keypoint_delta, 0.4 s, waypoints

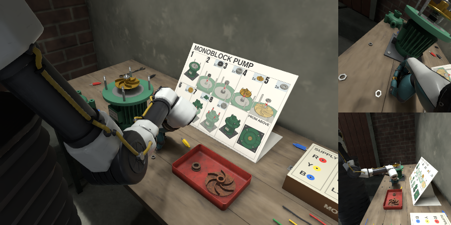R -66 596 651, -14 98 -10, -58 0 81, 2, tips 18 34 106, 19 58 108, 6 44 68, -10 40 61, -21 40 55. Base. Camera 592, -1 57 82, 100 1 0

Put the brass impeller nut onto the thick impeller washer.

R502479503498500501503500494t500506498i501493497m500500496r500501496l500501497 B500500500
